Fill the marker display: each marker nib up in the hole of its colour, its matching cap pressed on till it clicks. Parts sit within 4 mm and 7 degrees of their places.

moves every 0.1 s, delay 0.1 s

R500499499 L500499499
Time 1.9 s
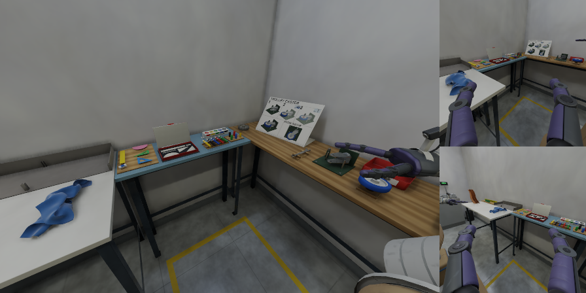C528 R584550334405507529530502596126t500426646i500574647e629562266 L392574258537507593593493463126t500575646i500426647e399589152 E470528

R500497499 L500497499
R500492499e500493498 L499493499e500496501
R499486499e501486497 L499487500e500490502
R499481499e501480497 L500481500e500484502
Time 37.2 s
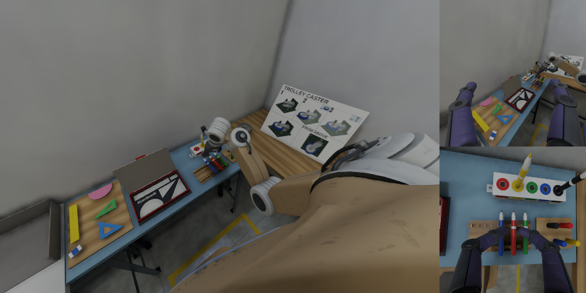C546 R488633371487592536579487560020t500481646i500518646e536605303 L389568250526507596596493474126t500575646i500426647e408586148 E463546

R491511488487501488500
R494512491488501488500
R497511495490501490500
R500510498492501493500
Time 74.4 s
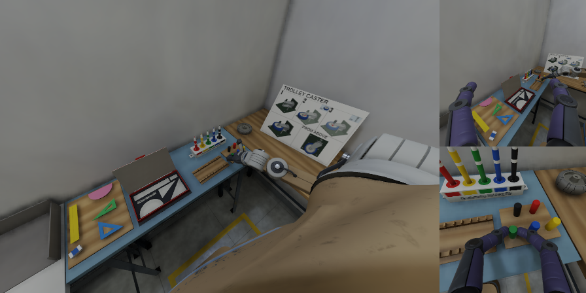C546 R515647379468566568591500542011t500486646i500514646e586601297 L389568250526508596596493474126t500575646i500426647e407586148 E463546

hold
R501498500
R500488501
R497476502500499500500e503495509
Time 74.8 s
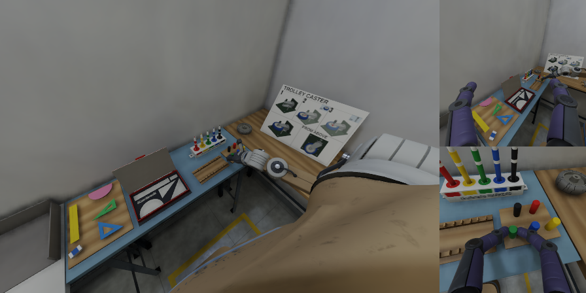C546 R515646379468566568591500542011t500486646i500514646e586601297 L389568250526508596596493474126t500575646i500426647e407586148 E463546

R490464506500497500500e497496517
R483457512500497500500e486499523
R477456517500497500500e470503527
R472459520500497500500e452508524
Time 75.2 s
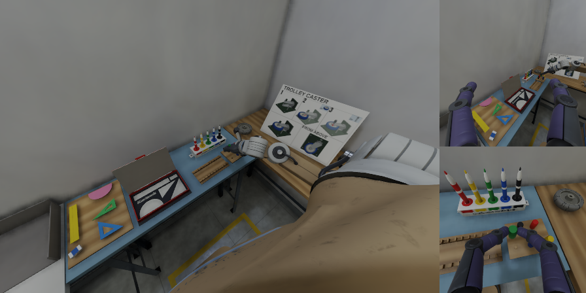C546 R508629384466566567589500546011t500486646i500514646e581600306 L388568250526508596596493474126t500575646i500426647e407586148 E463546

R467462523499497500500e437509522
R464467524499497500500e436502523
R464474524499496500500
R465479524500496500500
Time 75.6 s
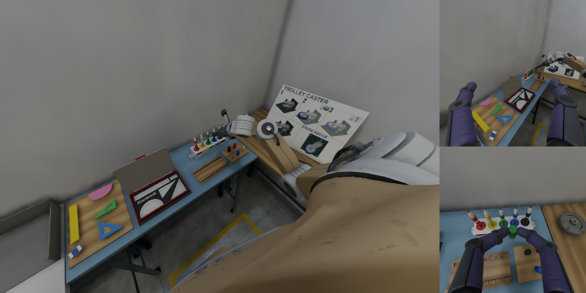C546 R496616393463566565587500549011t500486646i500514646e563602313 L389568250526508596596493475126t500575646i500426647e407586148 E463546

R470487521500496500500
R477496516500497500500
R487503510500498500500
R496506505501498500500
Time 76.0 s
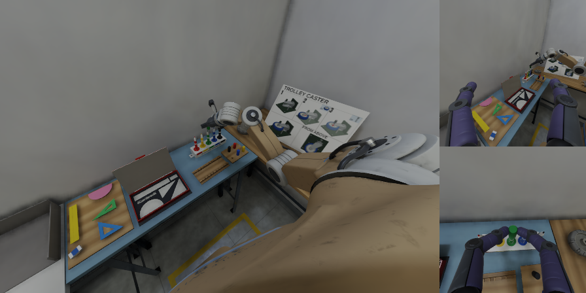C546 R483613401460567563585500553011t500486646i500514646e551596322 L389568250526508596596493474126t500575646i500426647e408586147 E463546

R501504501
hold
R501500499
hold
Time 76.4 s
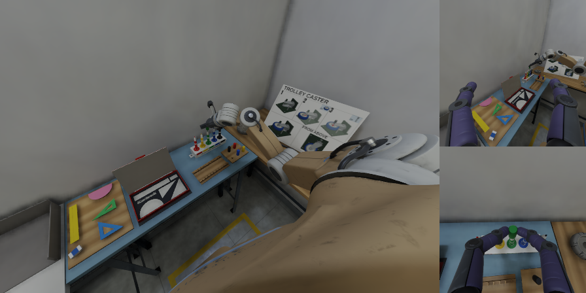C546 R483614402459566563584499555011t500486646i500514646e552595323 L389568250526508596596493474126t500575646i500426647e408586148 E463546

hold
hold
R501508500
R501518500
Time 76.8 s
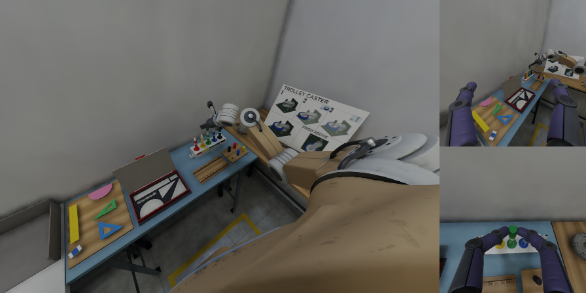C546 R483615402459566563584500555011t500486646i500514646e552595323 L389568250526508596596493474126t500575646i500426647e408586148 E463546

R501520500500500499500e508499501
R502516500
R502511499
R501509499
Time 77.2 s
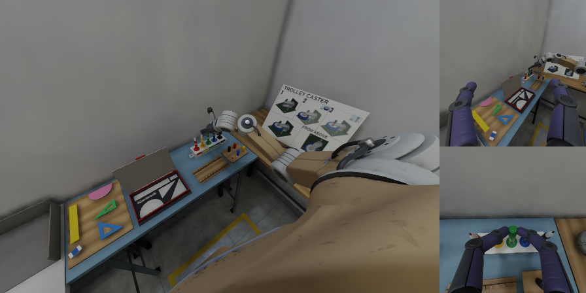C546 R483623403460567563584499554011t500486646i500514646e555595323 L389568250526508596596493474126t500575646i500426647e408586148 E463546

R501505499
R501502499
R501497499
R501493500
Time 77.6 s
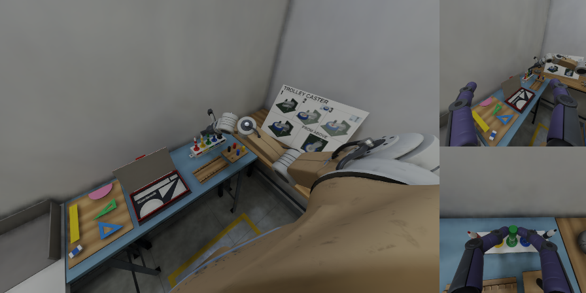C546 R482624403460566563584499555011t500487645i500514646e555596323 L389568250526507596596493474126t500575646i500426647e407586148 E463546

R501491500
R501490500
hold
hold
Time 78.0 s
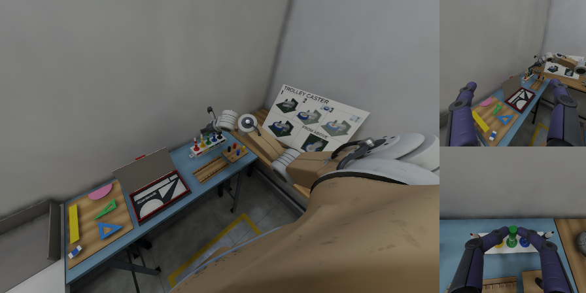C546 R482621403460567563584499555011t500487645i500514646e554595323 L389568250526508596596493474126t500575646i500426647e408586148 E463546

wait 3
R502502499
R502505499
R501505499
R501503499t500507498i500487495
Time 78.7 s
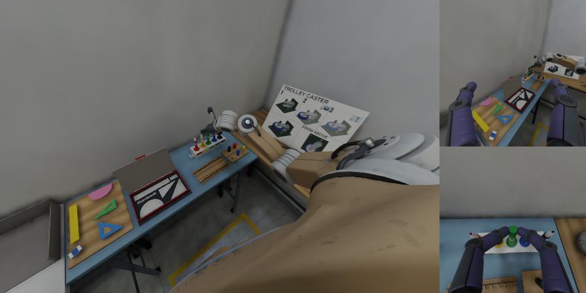C546 R483623402460567563584499555011t500487645i500514646e555596322 L389568250526508596596493474126t500575646i500426647e408586148 E463546

Rt500502499i500496498
Rt500499500i500501500
Rt500497500i500503500
Ri500503500
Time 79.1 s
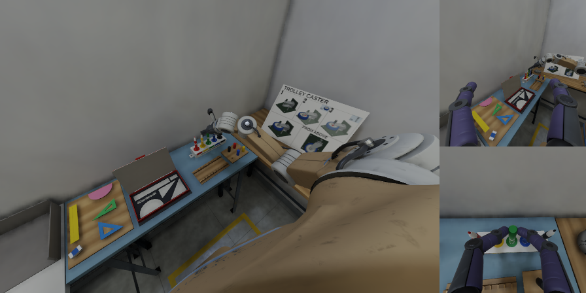C546 R483624402460567563584499555013t500485646i500515647e555596322 L389568250526508596596493474126t500575646i500426647e408586148 E463546

hold
Rt500499500i500502500
Rt500499500
Rt500499500
Rt500499500
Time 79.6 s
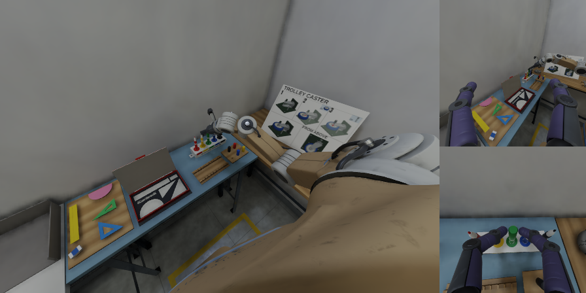C546 R483623402460567563584499555021t500481646i500518647e555596322 L389568250526508596596493474126t500575646i500426647e408586148 E463546

Rt500499500
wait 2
R505492494500501501500t500498500i500501500
R511485488500502501500
R521482481501503501500t500499500e511508489
R530484476501503501500e515511483
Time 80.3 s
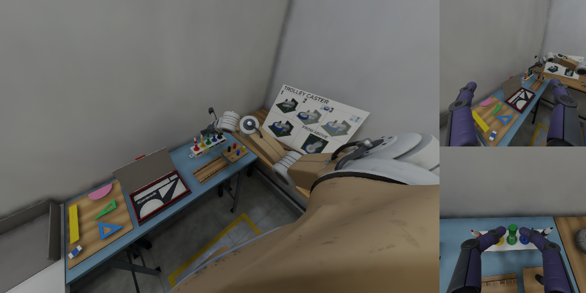C546 R485620399460566564585500553023t500480646i500519647e558598319 L389568250526508596596493474126t500575646i500426647e408586147 E463546

R539493475501504500500e521513477
R543504478501504500500e528511474
R543516483501504501500
R539524487501504501500
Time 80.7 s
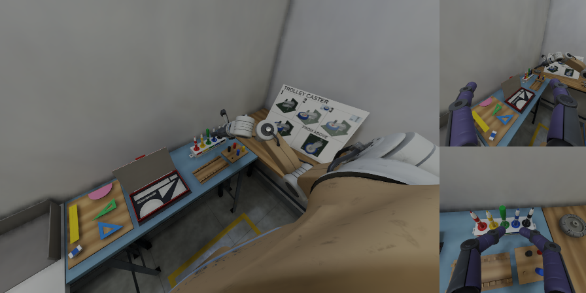C546 R501618390463564567587499549023t500480646i500519647e570602308 L389568250526507596596493474126t500575646i500426647e407586148 E463546

R532530493501504501500
R523531498501504501500
R515530502501504501500
R508524504e506500494
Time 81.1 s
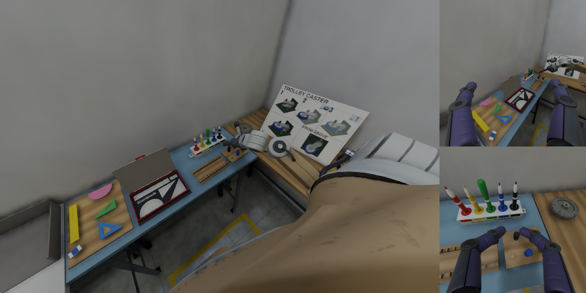C546 R512630387466564569590501544023t500480646i500519647e580602301 L389568250526508596596493474126t500575646i500426647e407586148 E463546

R503516503501502500500e502500498
R501510502
hold
R501500500
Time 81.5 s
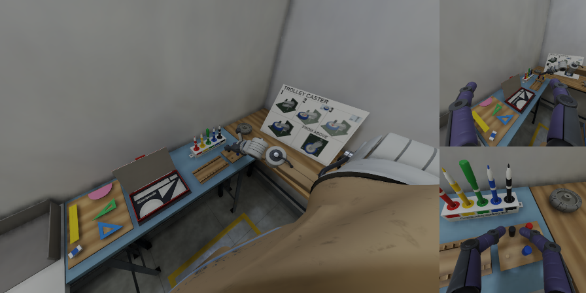C546 R514638389467563571591500542023t500480646i500519647e581602300 L389568250526508596596493474126t500575646i500426647e407586148 E463546

hold
hold
hold
R499505502501500500500
R497512505
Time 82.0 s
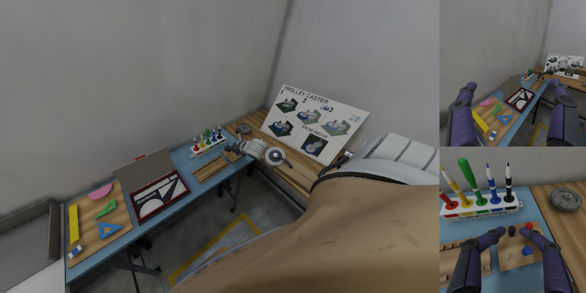C546 R514638389468563571591500541023t500480646i500519647e581602300 L389568250526508596596493474126t500575646i500426647e407586148 E463546

R496515506
R497514505
R499510503
R500506502t500505500i500495500
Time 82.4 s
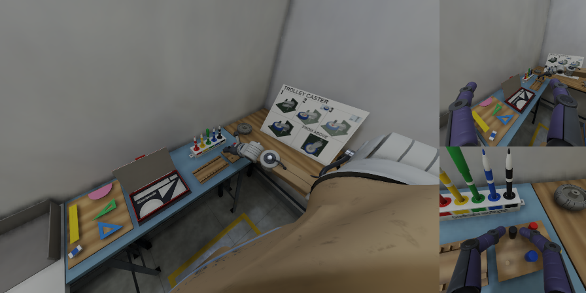C546 R512645392467562571591500542023t500480646i500519647e578603300 L389568250526508596596493474126t500575646i500426647e407586148 E463546

R500503501
R500502500t500505500i500495500
R501500500t500505500i500495500
Rt500501499i500498499
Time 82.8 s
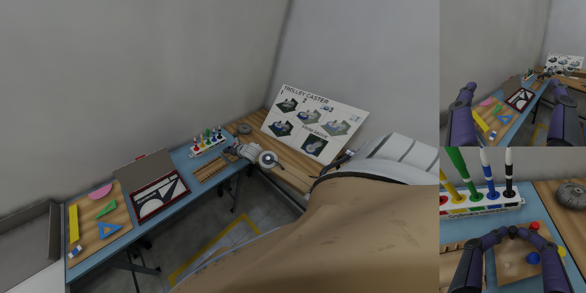C546 R512647393467562571591500541014t500485646i500515647e576604301 L389568250526508596596493474126t500575646i500426647e407586148 E463546

Rt500504498i500492497
Rt500508496i500486494
Rt500511496i500484493
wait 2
R500487500
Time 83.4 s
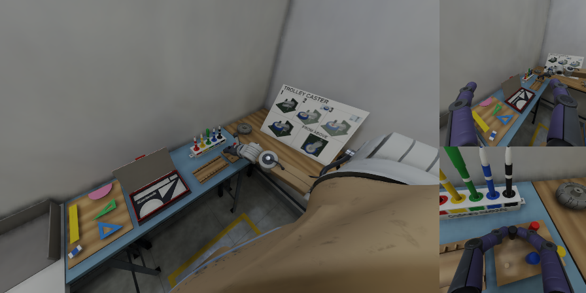C546 R512647393468562571591500541011t500486646i500513646e576604301 L389568250526508596596493474126t500575646i500426647e407586148 E463546

R499474502500499500500
R496461508500498500500e501493514
R493454513500497500500e495492522
R489450520500497500500e484492528
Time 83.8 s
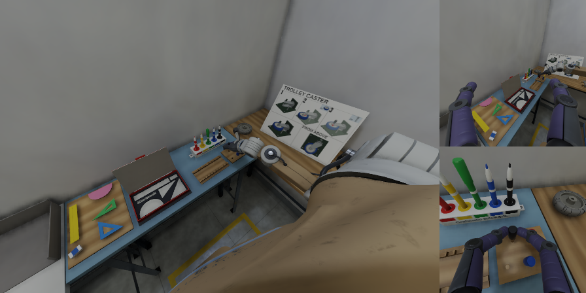C546 R511638394467562571590500543011t500486646i500513646e577603303 L389568250526507596596493474126t500575646i500426647e407586148 E463546

R486453525500497500500e474491532
R484458529499497500500e469488535
R483464530499497500500e468484536
R483476528499497500500
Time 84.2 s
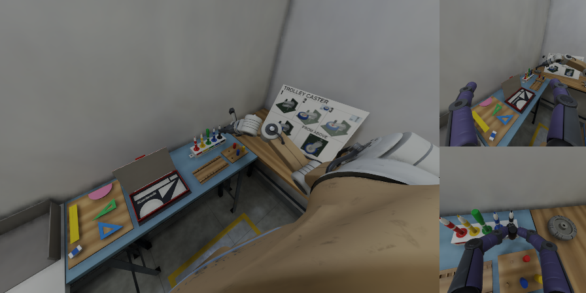C546 R505619404464562570589499546011t500486646i500513646e568599316 L389568250526508596596493474126t500575646i500426647e407586148 E463546

R486488523500497499500
R492499514500497499500
R498504506500498500500
R501504502
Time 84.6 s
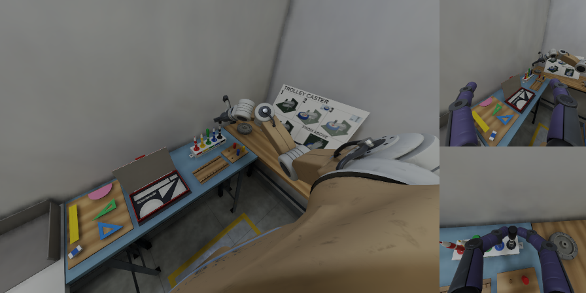C546 R499613414462563567586499550011t500486646i500513646e560593325 L389568250526508596596493474126t500575646i500426647e408586147 E463546

hold
hold
hold
hold
R500506499
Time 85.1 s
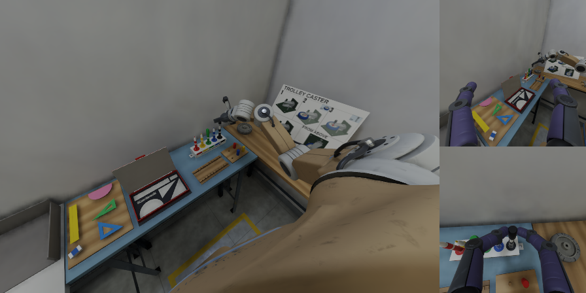C546 R499614414461563567586499551011t500486646i500513646e560593325 L389568250526508596596493474126t500575646i500426647e407586148 E463546

R500514500500499501500
R501517500
R501515500
R501512499
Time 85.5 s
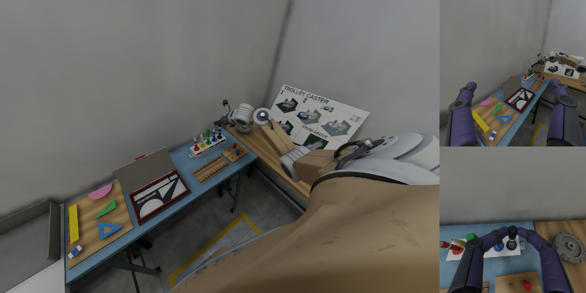C546 R499619415460563567586500552011t500486646i500513646e561594324 L389568250526508596596493474126t500575646i500426647e407586148 E463546

R501509499
R501507499
R501505499
hold
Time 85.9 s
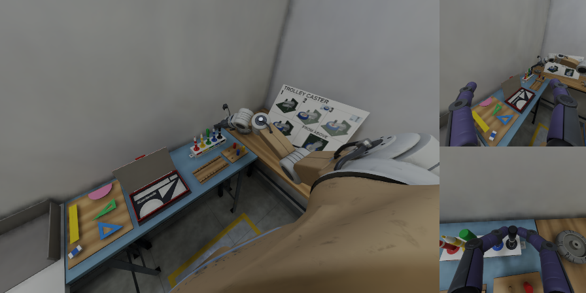C546 R499624415460562567586500552011t500486646i500513646e562595323 L389568250526508596596493474126t500575646i500426647e407586148 E463546

hold
R501498499
R501493499
R501491499
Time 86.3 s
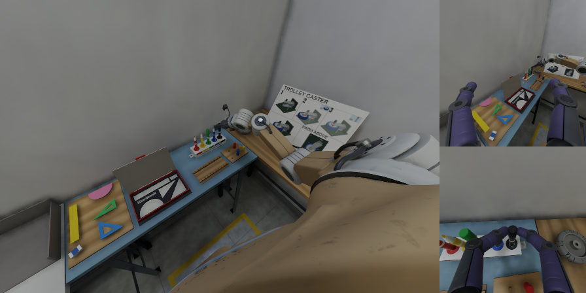C546 R499624415460563567586500552011t500486646i500513646e561595323 L389568250526508596596493474126t500575646i500426647e407586148 E463546

R501491500
R501494499
hold
hold
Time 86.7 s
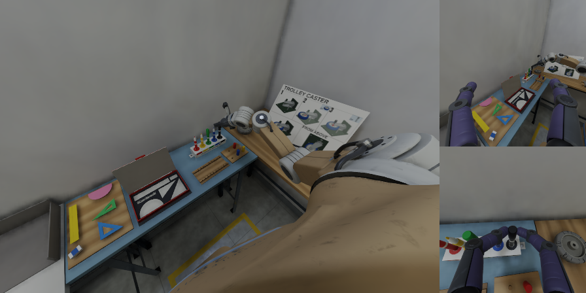C546 R499621415460563567586500552011t500486646i500513646e561594323 L389568250526508596596493474126t500575646i500426647e407586148 E463546

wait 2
R501503499
R501506499t500508497i500489496
R501505499t500503499i500496499e502498501
Rt500499500i500501500
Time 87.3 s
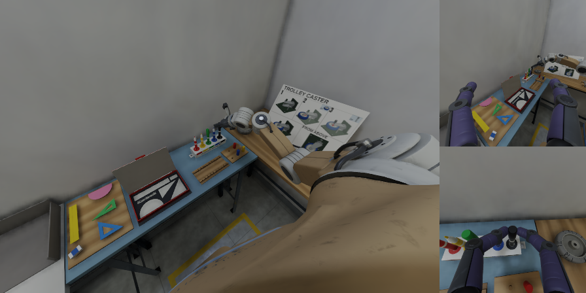C546 R498623415460563567586500552011t500486646i500513646e561595323 L389568250526508596596493474126t500575646i500426647e407586148 E463546

Rt500497500i500503500
R501499499t500497500
hold
Ri500502500
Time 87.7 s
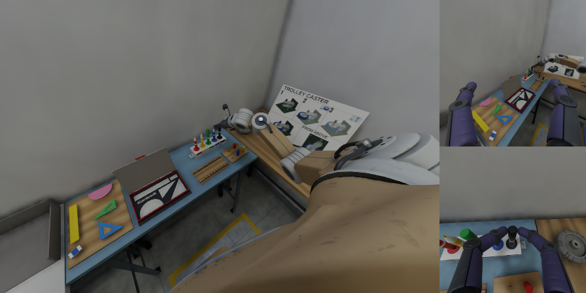C546 R499624415460563567586500552017t500483646i500516647e562594323 L389568250526508596596493474126t500575646i500426647e407586148 E463546

Rt500499500
hold
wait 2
R505492492500501500500t500498500i500502500
R511485484500502500500
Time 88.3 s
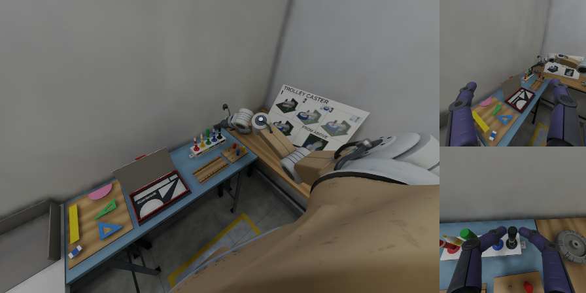C546 R499623414460563567586500551020t500481646i500518647e562594323 L389568250526508596596493474126t500575646i500426647e408586148 E463546

R519482473500502500500t500499500
R526485465499503500500
R531493461499504499500e521512475
R533502459499504499500e525511470
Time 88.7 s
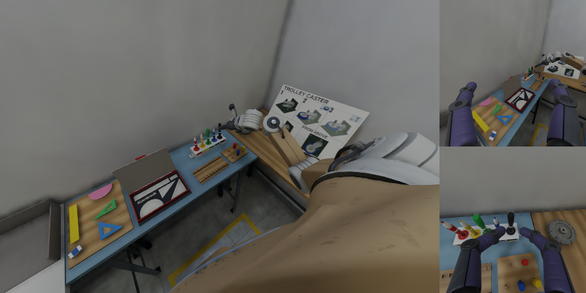C546 R507617402463563568588500548024t500480646i500520647e568598317 L389568250526507596596493474126t500575646i500426647e407586148 E463546

R533513461499503500500
R532521464499503500500
R527527471499504500500
R522531478499504499500
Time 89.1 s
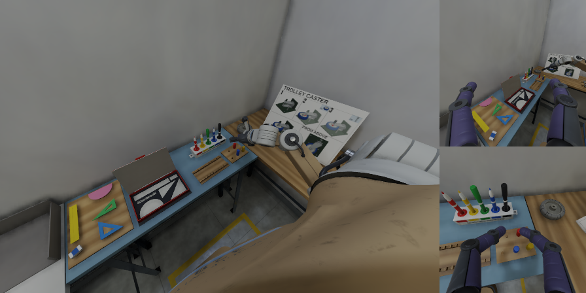C546 R520624387466564569590500544024t500480646i500520647e579603301 L389568250526507596596493474126t500575646i500426647e407586148 E463546

R514531488499503499500
R509528495500503500500
R504520500
R501511502
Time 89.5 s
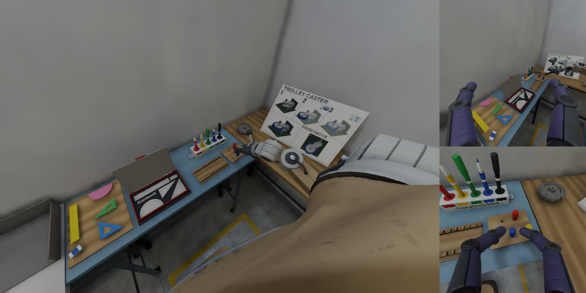C546 R525637383469565570592500540024t500480646i500520647e583604289 L388568250526508596596493474126t500575646i500426647e407586148 E463546

R500505501500501499500
hold
R501499499500500500500
hold
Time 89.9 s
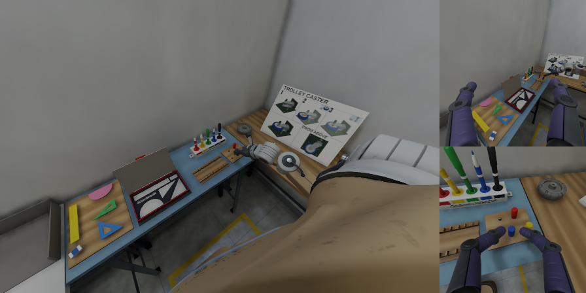C546 R525639383470565570592500539024t500480646i500520647e582605288 L389568250526508596596493474126t500575646i500426647e407586148 E463546

hold
R499505502
R497511504
R497514505
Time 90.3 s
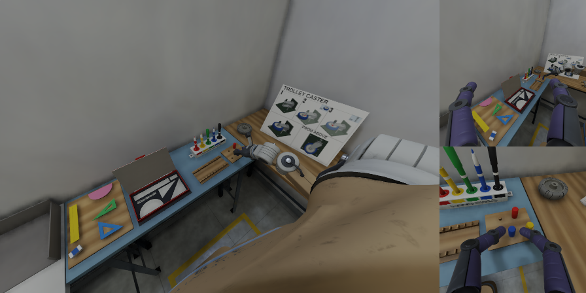C546 R525641384470565570592500539024t500480646i500520647e581605288 L388568250526508596596493474126t500575646i500426647e407586148 E463546

R498513504
R499510503
R499506502t500505500i500495500
R500503501
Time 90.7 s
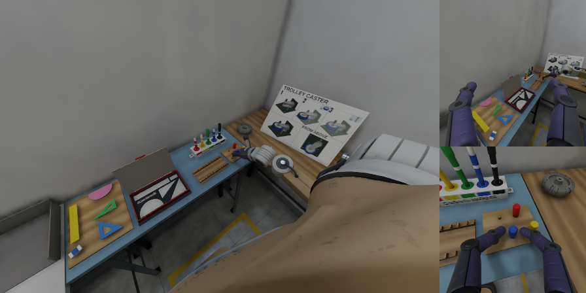C546 R523646386470565570592500539021t500481646i500519647e579606289 L389568250526508596596493474126t500575646i500426647e407586148 E463546

R501501501t500505500i500495500
Rt500505500i500495500
Rt500501500i500499500
Rt500503498i500493497
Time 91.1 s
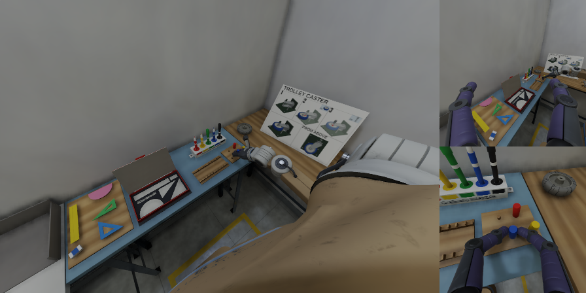C546 R523647386470565570592500539013t500486646i500516647e579606289 L389568250526508596596493474126t500575646i500426647e407586148 E463546

Rt500507496i500487494
Rt500511496i500484493
Rt500510496
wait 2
R499488500e503498504
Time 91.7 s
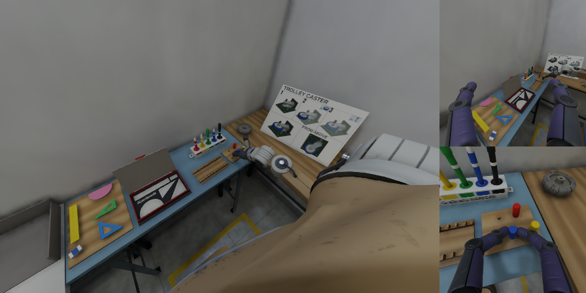C546 R523647386470565570592500539011t500486645i500514646e579606289 L389568250526508596596493474126t500575646i500426647e407586148 E463546

R497475502500499500500e503497509
R491464507500498500500e497498517
R483457512500497500500e487498527
R477456516499497500500e477498534
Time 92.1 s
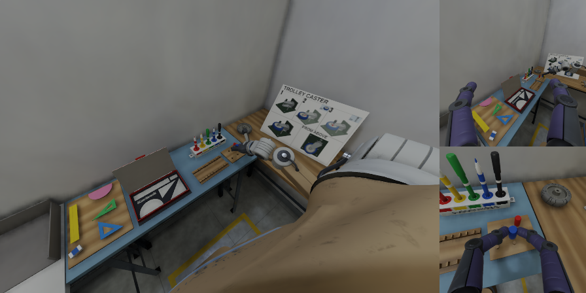C546 R520636388469565570591500541011t500486645i500514646e579605293 L388568250526508596596493474126t500575646i500426647e407586148 E463546

R472458520499497500500e468496539
R468463523500497500500
R464467524500496500500
R463472525499496500500
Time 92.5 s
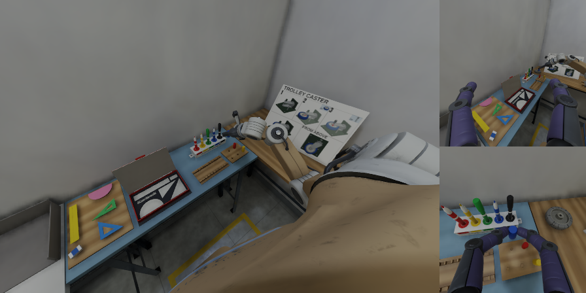C546 R508619397466565568590499545011t500486645i500514646e567604307 L389568250526508596596493474126t500575646i500426647e407586148 E463546

R465478524499496500500
R470487520500496501500
R477495516500497501500e491486519
R487502510500498500500e498491512
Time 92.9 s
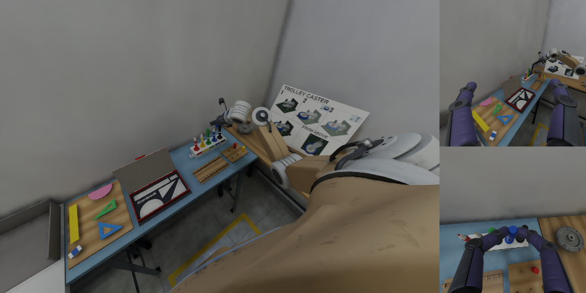C546 R493612407462565565587500550011t500486645i500514646e553596322 L389568250526508596596493474126t500575646i500426647e408586148 E463546

R495506505500498500500
hold
R501501500
hold
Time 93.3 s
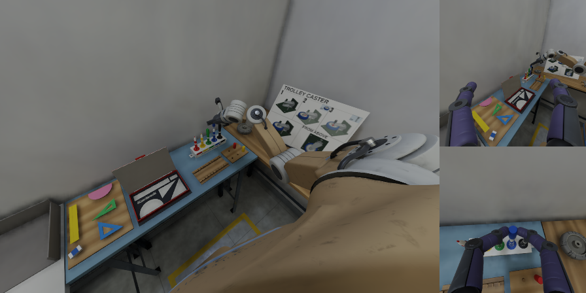C546 R491614409461566565586500551011t500486645i500514646e553595323 L389568250526508596596493474126t500575646i500426647e408586148 E463546

hold
hold
R501506499501500500500
R501514499
R501517499
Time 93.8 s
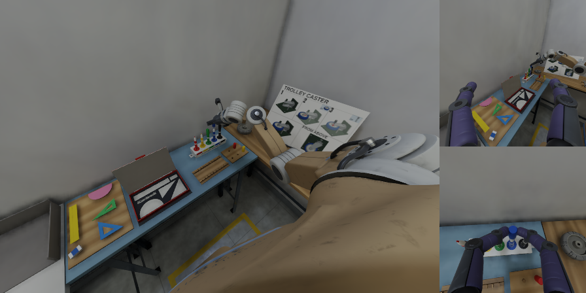C546 R491615409461565565586500551011t500486645i500514646e554595323 L389568250526508596596493474126t500575646i500426647e408586148 E463546

R501517499
R501513499
R502510499
R502506499
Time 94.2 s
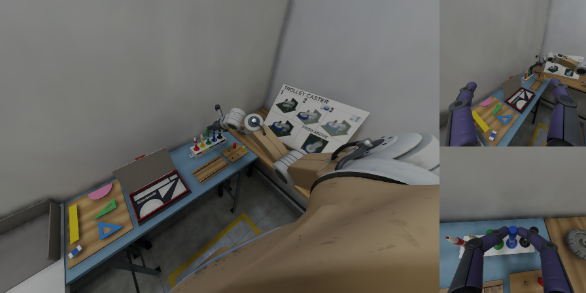C546 R490622409461565565586500551011t500486645i500514646e556596321 L389568250526508596596493474126t500575646i500426647e407586148 E463546

R501505499
R501505499
R501503499
R501498499
